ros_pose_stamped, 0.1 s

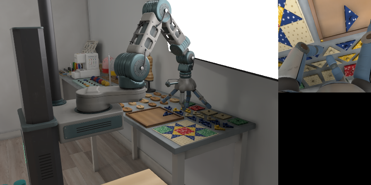R 565 21 68, 6 4 -100, 85 52 7, 17, tips 0 -18 157, 124 0 139, 0 18 158, -124 0 138. Base. Camera -245 -963 465, 46 85 -24, 87 -48 -3
pose: {position: {x: 0.5653, y: 0.0215, z: 0.0680}, orientation: {x: 0.491, y: 0.870, z: 0.032, w: 0.014}}
gripper: {position: 0.0167}
thumb: {thumb_x: 0.0000, thumb_y: -0.0178, thumb_z: 0.1575}
index: {index_x: 0.1236, index_y: 0.0000, index_z: 0.1386}
middle: {middle_x: 0.0000, middle_y: 0.0179, middle_z: 0.1579}
ring: {ring_x: -0.1239, ring_y: 0.0000, ring_z: 0.1382}
base: {forward: 0.0000, left: 0.0000, turn_left: 0.000}

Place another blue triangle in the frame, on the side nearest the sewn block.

pose: {position: {x: 0.5822, y: -0.0043, z: 0.0639}, orientation: {x: 0.645, y: 0.764, z: 0.024, w: 0.024}}
gripper: {position: 0.0169}
thumb: {thumb_x: 0.0000, thumb_y: -0.0182, thumb_z: 0.1576}
index: {index_x: 0.1232, index_y: 0.0000, index_z: 0.1388}
middle: {middle_x: 0.0000, middle_y: 0.0173, middle_z: 0.1577}
ring: {ring_x: -0.1242, ring_y: 0.0000, ring_z: 0.1379}
